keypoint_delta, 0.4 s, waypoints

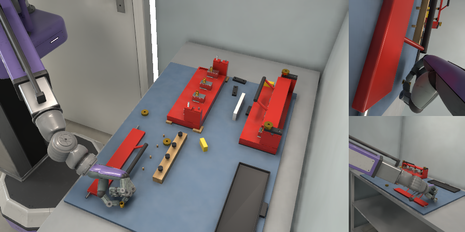R -141 791 464, 29 59 -76, 93 0 36, 0, tips 18 37 104, 19 57 104, 6 33 78, -8 30 70, -17 31 63. Base. Camera 820, 0 69 72, 100 0 0

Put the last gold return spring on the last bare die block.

R500511502497494494505495498t500501498i500498498m500499501r500499499l500500501 B500500500
